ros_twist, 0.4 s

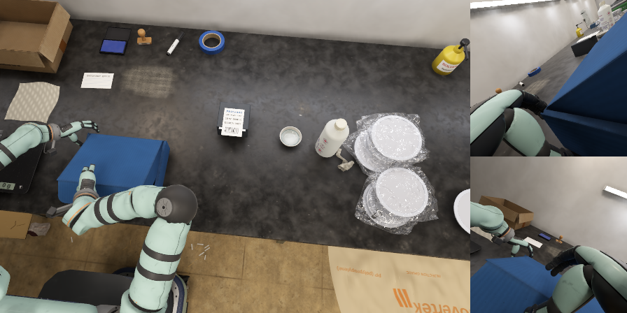R 442 34 220, 17 41 -90, 98 -1 18, 59, tips 13 4 104, 18 76 105, 3 75 106. L 660 151 53, -1 -38 -92, -80 55 -22, 60, tips 13 -3 105, 17 -75 105, 4 -76 105. Base. Camera 194 -451 1185, 36 4 -93, 10 -100 0

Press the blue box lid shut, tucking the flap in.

right_twist: {linear: {x: -0.003, y: 0.002, z: -0.001}, angular: {x: 0.00, y: 0.00, z: 0.00}}
right_gripper: {position: 0.060}
right_thumb: {thumb_x: 0.000, thumb_y: 0.000, thumb_z: 0.000}
right_index: {index_x: 0.000, index_y: 0.000, index_z: 0.000}
right_middle: {middle_x: 0.000, middle_y: 0.000, middle_z: 0.000}
left_twist: {linear: {x: 0.000, y: -0.002, z: 0.000}, angular: {x: 0.00, y: 0.00, z: 0.00}}
left_gripper: {position: 0.060}
left_thumb: {thumb_x: 0.000, thumb_y: 0.000, thumb_z: 0.000}
left_index: {index_x: 0.000, index_y: 0.000, index_z: 0.000}
left_middle: {middle_x: 0.000, middle_y: 0.000, middle_z: 0.000}
cmd_vel: {linear: {x: 0.000, y: 0.000}, angular: {z: 0.000}}
